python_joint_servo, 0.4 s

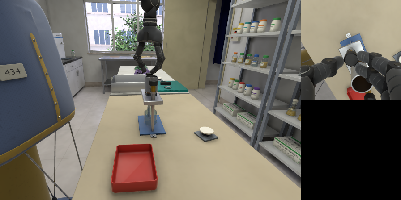R joints 149 -13 -113 108 -33 43 -132, 460 318 252, 0 0 -100, 99 -11 0, 24, tips 0 -26 176, 15 21 178, -15 21 177. Torso joints 558. Base. Camera 626 -398 368, -20 92 -34, 97 22 2
arm.servo_j([2.608, -0.222, -1.975, 1.883, -0.572, 0.754, -2.301])
arm.gripper.move(0.024)
arm.move_thumb(0.000, -0.026, 0.176)
arm.move_index(0.015, 0.021, 0.178)
arm.move_middle(-0.015, 0.021, 0.177)
torso.move(0.558)
base.move(0.000, 0.000, 0.000)

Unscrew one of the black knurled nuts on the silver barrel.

arm.servo_j([2.511, -0.191, -1.881, 1.875, -0.759, 0.713, -1.551])
arm.gripper.move(0.033)
arm.move_thumb(0.000, -0.028, 0.176)
arm.move_index(0.015, 0.026, 0.177)
arm.move_middle(-0.015, 0.027, 0.178)
torso.move(0.557)
